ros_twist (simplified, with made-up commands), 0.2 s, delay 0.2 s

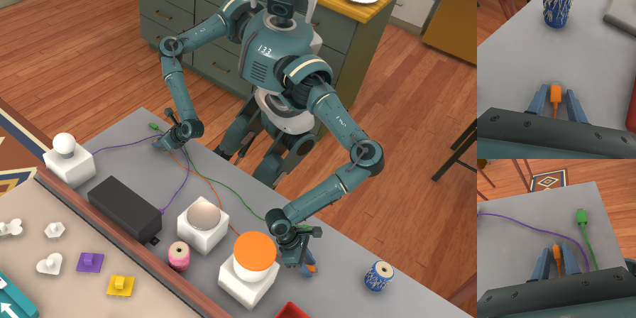R 461 -26 16, 38 -60 -71, -84 -54 0, 24. L 233 634 16, -43 47 -77, 74 67 0, 36. Base. Camera 810 987 1097, -40 -56 -73, -87 47 12

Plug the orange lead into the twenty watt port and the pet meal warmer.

right_twist: {linear: {x: -0.001, y: -0.001, z: 0.002}, angular: {x: 0.01, y: -0.02, z: 0.00}}
right_gripper: {position: 0.002}
left_twist: {linear: {x: 0.000, y: 0.000, z: 0.005}, angular: {x: 0.00, y: 0.01, z: 0.00}}
left_gripper: {position: 0.007}
cmd_vel: {linear: {x: 0.000, y: 0.000}, angular: {z: 0.00}}
